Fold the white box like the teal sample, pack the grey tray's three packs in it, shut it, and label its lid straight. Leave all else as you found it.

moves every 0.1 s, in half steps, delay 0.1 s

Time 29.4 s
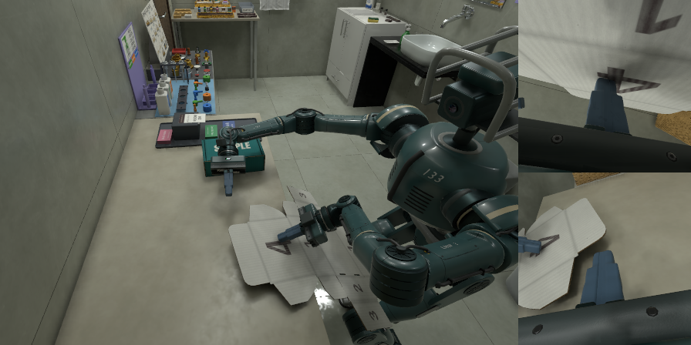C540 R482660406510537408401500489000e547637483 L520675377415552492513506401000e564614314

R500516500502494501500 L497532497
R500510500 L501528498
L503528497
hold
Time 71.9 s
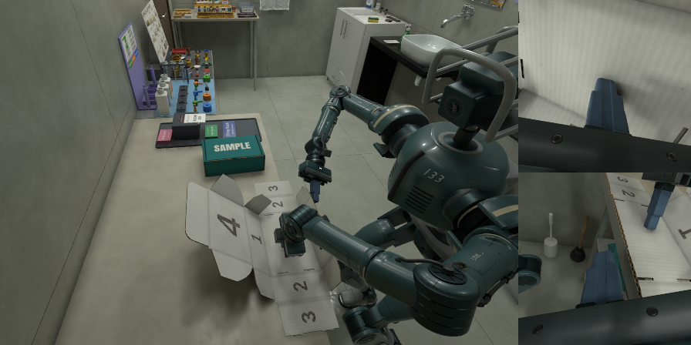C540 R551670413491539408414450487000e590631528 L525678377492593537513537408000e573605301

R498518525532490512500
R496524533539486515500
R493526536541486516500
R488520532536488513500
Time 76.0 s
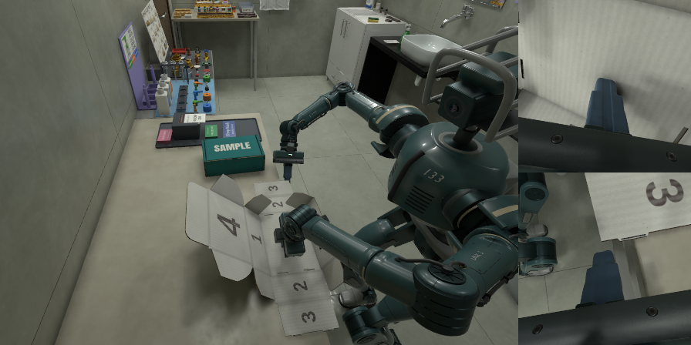C540 R533689450498580440402487486000e591628528 L525678377492593537513537408000e573605301

R494476473491498496500
R497454486482496492500
R496436489478498490500e501488503
R497426488481498489500
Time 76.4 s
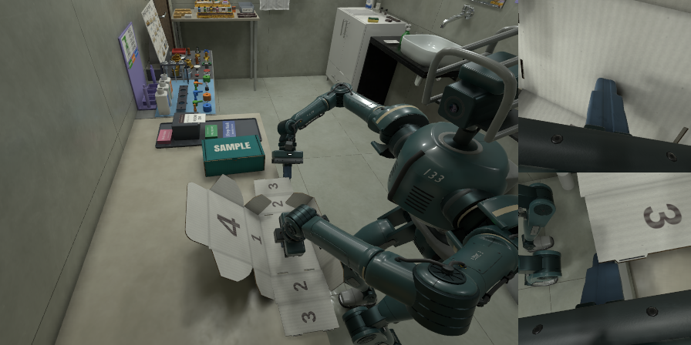C540 R532680446502573432402490486000e590628528 L525678377492593536513537408000e573605301

R499414478487498490500
R501406463494498493500
R501410448508500497500
R502420435518500499500
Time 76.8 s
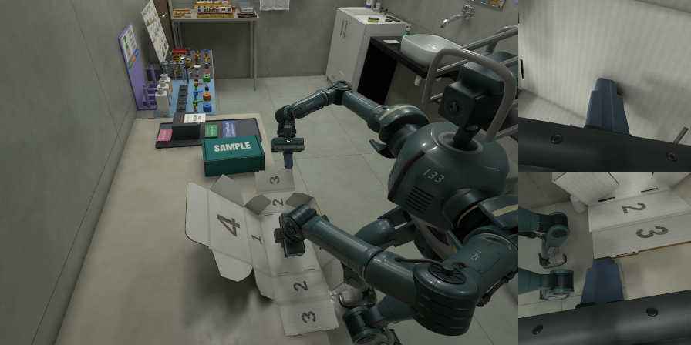C540 R532659437506572431401495485000e586625526 L525678377492593536513537408000e573605301

R500434426528502501500e426468459
R496446418535500504500e407454438
R492458414538494508500e400446419
R487464414536488513500e406440405
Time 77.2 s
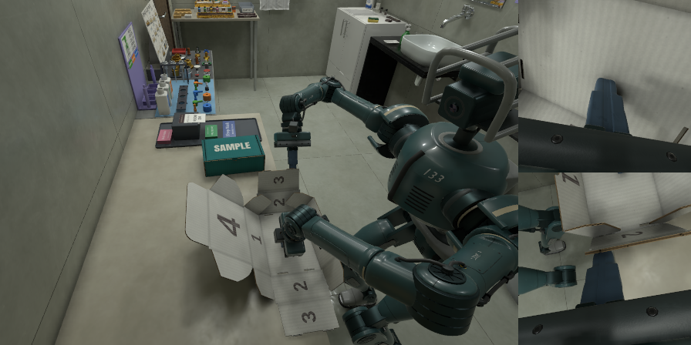C540 R532648422504585448402494483000e567616514 L525678377492593536513537408000e573605301

R485462428529476519500
R485458445522464520500
R483458458514458519500
R483464464509456519500 L503518499
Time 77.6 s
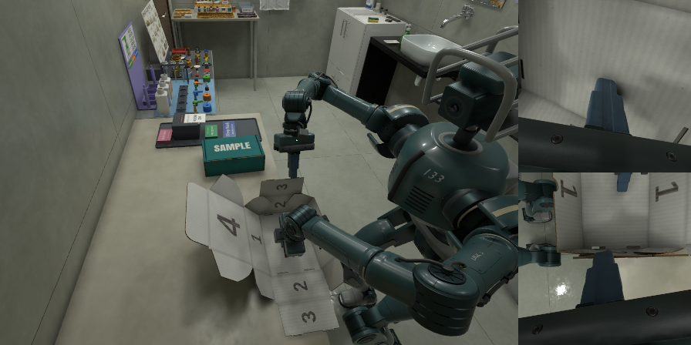C540 R529639409501593464410486459000e555606496 L525678377492593537513537408000e573605301

R483484464505452519500 L506508492503496497500
R484508461502450520500 L511494479506492496500
R485546459500448520500 L518472460511484496500
R485576459498448519500 L519450445516476494500e558484438
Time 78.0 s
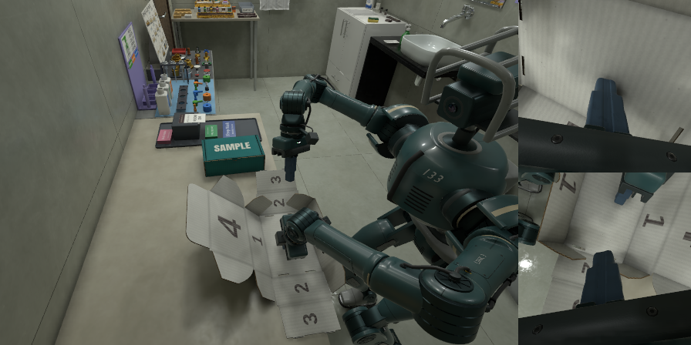C540 R525643400500594467438474426000e550607488 L527674371491591541521542412000e577605295

R485594459496446518500 L510450428517468486500
R487596459496444520500e483542475 L501466411516464479500
R493590460496444520500e484544476 L490480402516460472500
R501580463496444520500e487542475 L487490400516458468500
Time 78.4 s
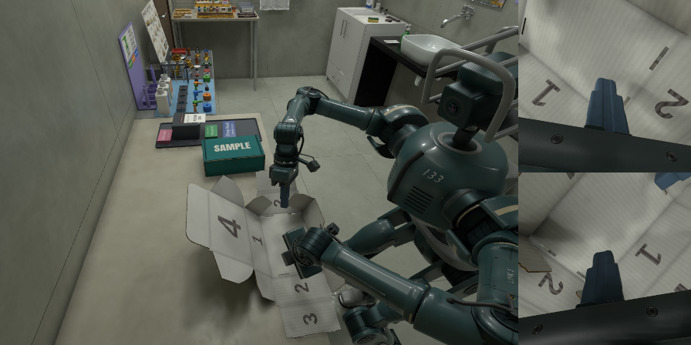C540 R523661392501594465472467410000e546617482 L527668355492587549547547425000e589605282

R506572466495446517500 L482498401517458466500
R509566469495450515500 L479502404517458466500e519518482
R510552478495462511500 L463504419514462467500e494510499
R507544488497476507500 L448514438512468468500
